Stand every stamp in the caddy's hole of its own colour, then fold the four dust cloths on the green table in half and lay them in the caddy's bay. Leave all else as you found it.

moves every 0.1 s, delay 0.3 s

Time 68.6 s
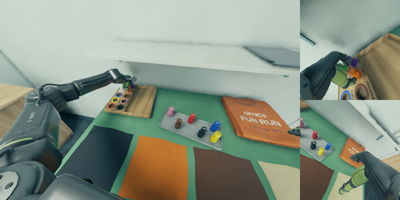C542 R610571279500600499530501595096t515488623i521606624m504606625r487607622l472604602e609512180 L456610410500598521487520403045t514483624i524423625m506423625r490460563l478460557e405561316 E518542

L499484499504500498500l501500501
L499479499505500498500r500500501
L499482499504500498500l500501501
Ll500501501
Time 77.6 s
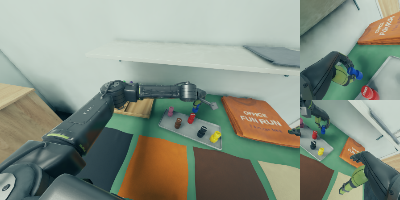C542 R609571279500600499530501595096t515488623i521606624m504606625r487607622l472604602e608512180 L563601356519596520432528432020t515474624i524439625m506438625r490457556l478458551e460562328 E518542

L463499516501494499500e470498500
L463500516501495500500
L463499516500495500500t501485496m499508497
L463499516500494500500
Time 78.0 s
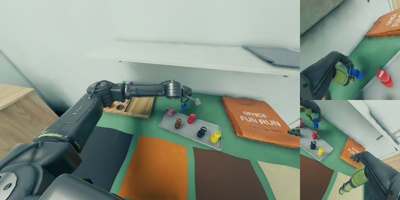C542 R609571279500600499530501595096t515488623i521606624m504606625r487607622l472604602e609512180 L545602364518596522440529426020t515474625i524439625m506438625r490457556l478458551e443563329 E518542

L463499515500494500500i498505499
L462499514500494500500e471498494
L461500512500495500500e471496493
L461499511499495500500e472496492
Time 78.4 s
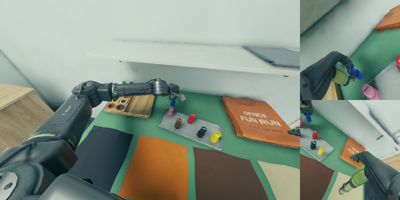C542 R609571279500600499530501595096t515488623i521606624m504606625r487607622l472604602e609512180 L530602371516596524446529421020t515473625i524439625m506438625r490457556l478458551e431563327 E518542

L461499511499494500500e473497491
L462499511499494500500
L462500511499494501500
L461499511500495501500
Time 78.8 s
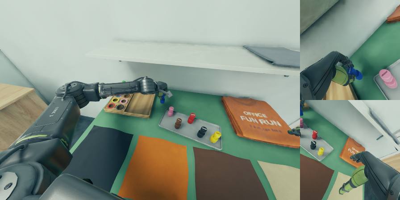C542 R609571279500600499530501595096t515488623i521606624m504606625r487607622l472604602e609512180 L515602376515596525452529417020t515473625i523438625m506438625r490457556l478458551e421562325 E518542

L461500511500495500500
L461500511499494500500
L462500511499494500500e480494488
L462499511499494500500
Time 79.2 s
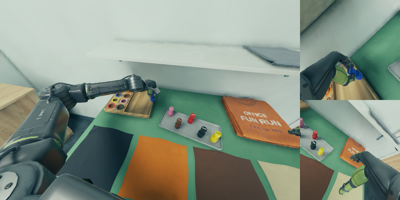C542 R609571279500600499530501595096t515488623i521606624m504606625r487607622l472604602e609512180 L498602380512596525459528413020t515473625i523438625m506438625r490457556l478458551e410561320 E518542

L461499511499494500500
L461500511500495501500
L462500510500495501500
L462499511499494500500
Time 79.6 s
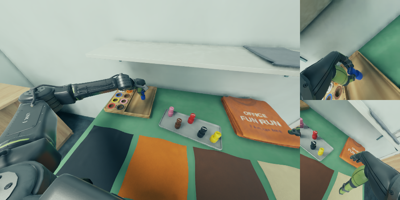C542 R610571279500600499530501595096t515488623i521606624m504606625r487607622l472604602e609512180 L482603385510596525467527410020t515473625i523438625m506438625r490457556l478458551e401560314 E518542

L462499511499494500500
L462499511500495500500
L463499511500495500500
L466499510500495501500t500485495m500509496e491496491
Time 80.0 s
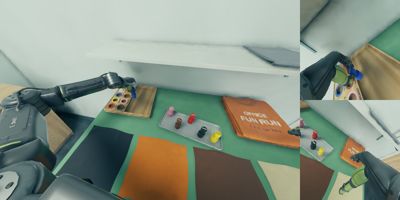C542 R610571279500600499530501595096t515488623i521606624m504606625r487607622l472604602e609512180 L463603390507597524476525406020t515473625i523438625m506438625r490457556l478458551e393559307 E518542

L470500508499495501500e493495493
L474499507500496500500
L479500506500497500500
L483499505500497500500
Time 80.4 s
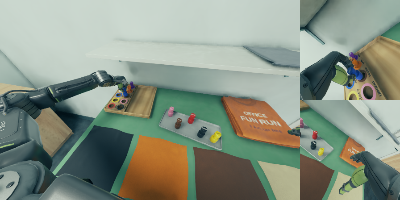C542 R610571279500600499530501595096t515488623i521606624m504606625r487607622l472604602e609512180 L447603395505597524482525405020t515473624i523438625m506439625r490457556l478458551e389558303 E518542

L488499504
L491499502500498500500
L495499501
hold
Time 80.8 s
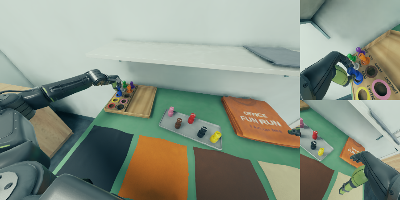C542 R610571279500600499530501595096t515488623i521606624m504606625r487607622l472604602e609512180 L438603397504597524487524404020t515473624i523438625m506439625r490457556l478458551e387558301 E518542

hold
Lt499485496
hold
hold
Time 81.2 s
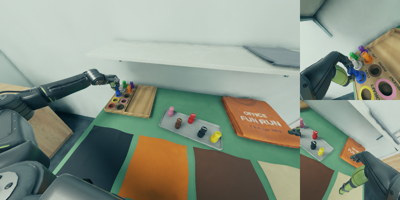C542 R610571279500600499530501595096t515488623i521606624m504606625r487607622l472604602e609512180 L436603398503597524488524404020t515473624i523438625m506439625r490457556l478458551e387558301 E518542

L501499500
hold
hold
hold
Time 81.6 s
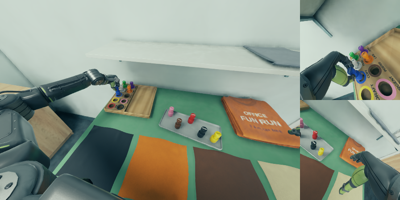C542 R610571279500600499530501595096t515488623i521606624m504606625r487607622l472604602e609512180 L437603398503597524488524404020t514473624i523439625m506439625r490457556l478458551e387558301 E518542

L501500500499500500500
L501500500498501501500
L501500501498501501500
L501500501498500501500
L501500500
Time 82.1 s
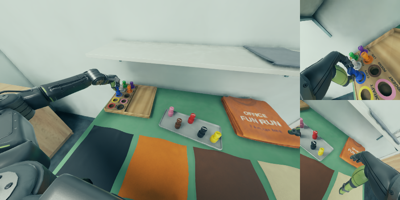C542 R610571279500600499530501595096t515488623i521606624m504606625r487607622l472604602e609512180 L437603398503597523487523403020t514473624i523439625m506439625r490457556l478458551e388558302 E518542

L501500500499500500500
L500501500
L500502500
L500503499
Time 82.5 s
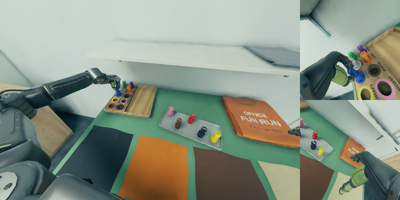C542 R610571279500600499530501595096t515488623i521606624m504606625r487607622l472604602e609512180 L437604398502598520487521403020t514473624i523439625m506439625r490457556l478458551e389558303 E518542

L500503499
L500503500
L500504500
L500504499
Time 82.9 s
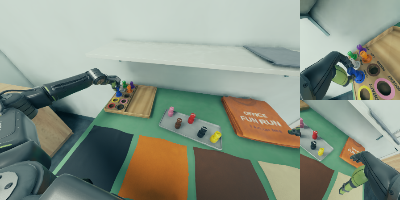C542 R610571279500600499530501595096t515488623i521606624m504606625r487607622l472604602e609512180 L437605398502598520487520403020t514473624i523439625m506439625r490457556l478458551e389558303 E518542

L500504499
L500505500
L500505500
L500504500
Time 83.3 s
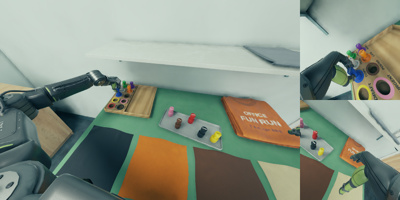C542 R610571279500600499530501595096t515488623i521606624m504606625r487607622l472604602e609512180 L437607398502598520487520403020t514473624i523439625m506439625r490457556l478458551e389558303 E518542

hold
L501501499
hold
L500501499
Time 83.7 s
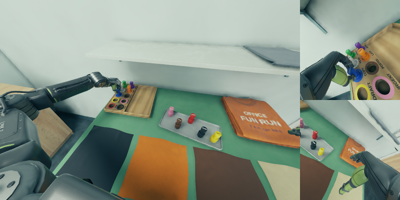C542 R610571279500600499530501595096t515488623i521606624m504606625r487607622l472604602e609512180 L437609398502598520487520403020t514473624i523439625m506439625r490457556l478458551e389559303 E518542

L500502500
L500499500
hold
hold
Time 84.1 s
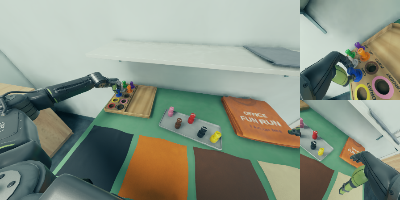C542 R610571279500600499530501595096t515488623i521606624m504606625r487607622l472604602e609512180 L437610398502598521487521403020t514473624i523439625m506438625r490457556l478458551e389559303 E518542

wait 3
Lt501487497i500504499
Lt500494499i500502500m500504499
Lt500501500i500499500m500499500
Lt500502500i499497500m500497500
Lt500504500i499495500m500496500
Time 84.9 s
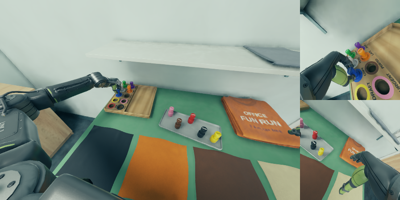C542 R610571279500600499530501595096t515488623i521606624m504606625r487607622l472604602e609512180 L437610398502598520487520403020t514474624i524439625m506438625r490457556l478458551e389559303 E518542

Lt500511500i500485500m500486500r500501502l500501501
Lt501509500i501488500r500502506l501502505
Lt501504500r500501504l500501504
Lm501498500r500503504l500501503
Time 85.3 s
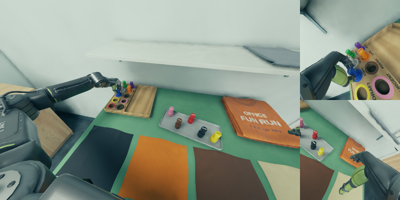C542 R610571279500600499530501595096t515488623i521606624m504606625r487607622l472604602e609512180 L437610398502598520487520403028t514477624i523434626m506434625r490457556l478458551e389559303 E518542

Lr500502504l500500502
hold
L500495499501500500500l501500502
L500490499503500500500r500500502
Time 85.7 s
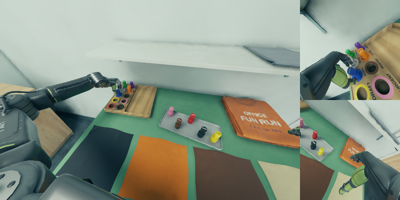C542 R610571279500600499530501595096t515488623i521606624m504606625r487607622l472604602e609512180 L437610398502598520487520403046t515484624i524424626m506423625r490460562l478460556e389559303 E518542

L499484499504500499500l500500502
L500481499505500498500r500499501
L500485499504500499500
hold
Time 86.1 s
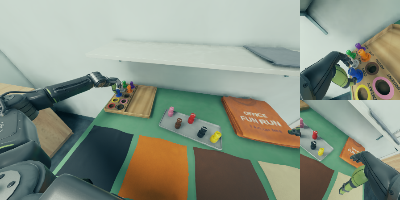C542 R610571279500600499530501595096t515488623i521606624m504606625r487607622l472604602e609512180 L437607398502597523487523404045t515484624i524423626m507423625r490460565l479460558e388559302 E518542

Ll501501501
hold
L501499499
L512499492500502500500
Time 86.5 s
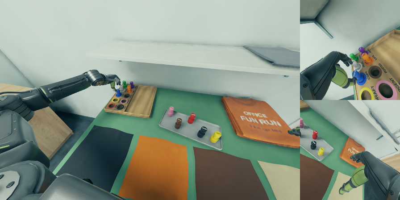C542 R610571279500600499530501595096t515488623i521606624m504606625r487607622l472604602e609512180 L437602398504596527488528405045t515484624i524423626m507423625r490460566l479461560e387558301 E518542

L526499481500505500500
L536499475500507500500
L538499474500508500500
L538499474500508500500
L537499474500508500500
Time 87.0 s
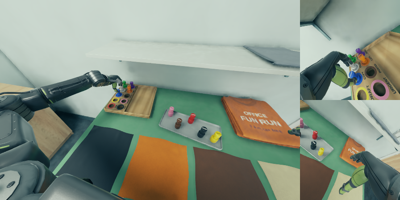C542 R610571279500600499530501595096t515488623i521606624m504606625r487607622l472604602e609512180 L445602393505596527483528405045t515484624i524423626m507423625r490460566l479461560e387559300 E518542

L537499474500508500500e506498507
L537499474500508500500
L538498474499508500500
L538499474499508500500
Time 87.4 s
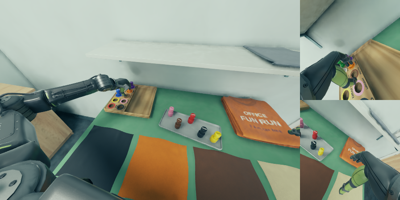C542 R610571279500600499530501595096t515488623i521606624m504606625r487607622l472604602e609512180 L459602384508596527473528408045t515484624i524423626m507423625r490460566l479461560e388560302 E518542

L537499475500507500500
L537498474500507500500
L537497474499508500500
L537497474499508500500e520499516
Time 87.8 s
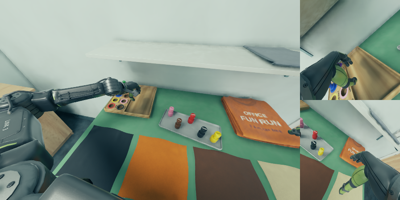C542 R610571279500600499530501595096t515488623i521606624m504606625r487607622l472604602e609512180 L478602371511596525461528412045t515484624i524423626m507423625r490460566l479461560e393560308 E518542

L537496475499508500500
L537496475500508500500
L536496475500508501500
L536496474499508501500
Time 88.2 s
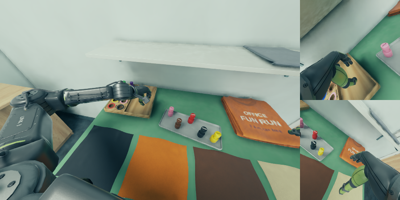C542 R610571279500600499530501595096t515488623i521606624m504606625r487607622l472604602e609512180 L494601360514596523452527417045t515484624i524423626m507423625r490460566l479461560e402561314 E518542

L536496474499507500500
L537496475499507500500e532498515
L536496475499508500500
L535496476500508500500
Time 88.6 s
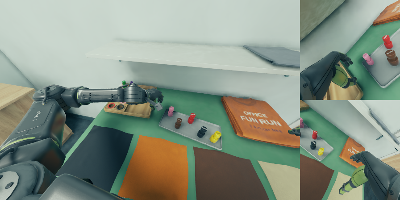C542 R610571279500600499530501595096t515488623i521606624m504606625r487607622l472604602e609512180 L509599351515597521443526422045t515484624i524423626m507423625r490460566l479461560e410562320 E518542

L533497477500507500500
L529498479499506500500
L522503483499505500500
L515509489500503500500e517504502
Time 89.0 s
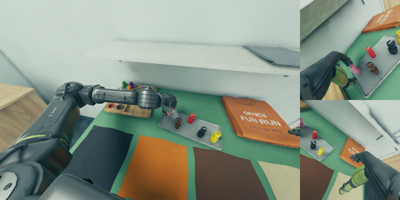C542 R610571279500600499530501595096t515488623i521606624m504606625r487607622l472604602e609512180 L525598340517597518434525429045t515484624i524423626m507423625r490460566l479461560e424562326 E518542

L507515494500502500500e509506500
L502518497
L499518499
L499515500
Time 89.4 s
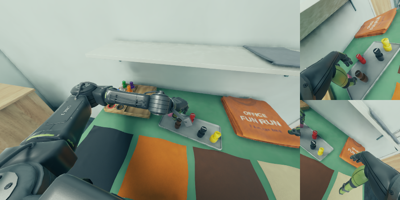C542 R609571279500600499530501595096t515488623i521606624m504606625r487607622l472604602e608512180 L536601332517597517429524434045t515484624i524423626m507423625r490460566l479461560e436564328 E518542

L499512500
L499509500
L499505500
hold
